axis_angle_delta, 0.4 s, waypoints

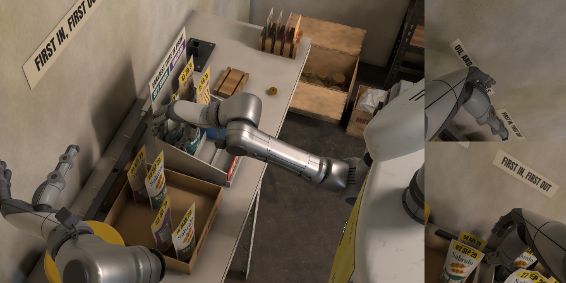R 592 -293 245, 43 14 -89, 90 -7 42, 48, tips 13 19 135, 25 83 136, 7 82 136, -11 83 132. L 622 92 639, 43 -90 2, -88 -42 24, 104, tips 9 10 133, 25 -112 135, 7 -113 135, -11 -113 131. Base. Camera 199 436 1294, 21 -57 -79, -94 -35 0

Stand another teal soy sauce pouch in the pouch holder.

right position: 2.8 4.8 -3.2; rotation: -0.84 0.54 0.02 10.6; gripper: 4.8; thumb: 0.0 0.0 0.0; index: 0.0 0.0 0.0; middle: 0.0 -0.1 -0.1; ring: 0.0 0.0 0.0
left position: -0.1 0.1 0.0; rotation: -0.13 -0.85 -0.51 0.1
base: 0.0 0.0 0.0
